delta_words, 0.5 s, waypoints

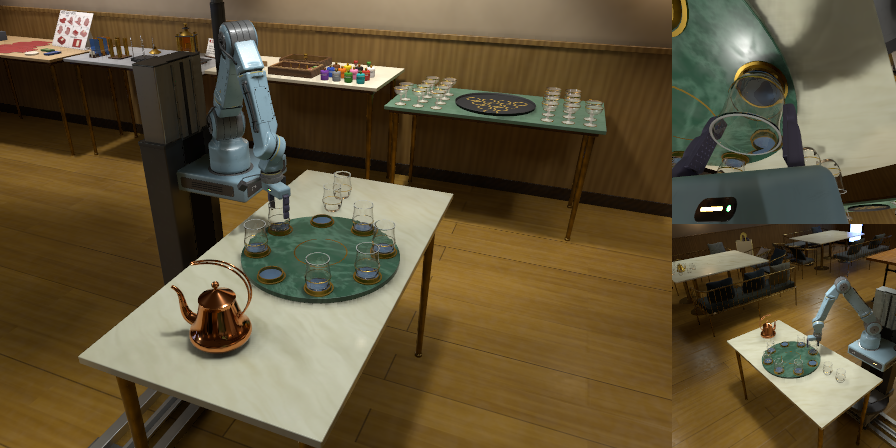R -195 736 1502, 0 100 0, -60 0 80, 72. Base. Camera 827, 0 47 88, 100 0 0

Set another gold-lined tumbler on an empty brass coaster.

R right 25 up 69 away 28 tipaway 0 B500500500
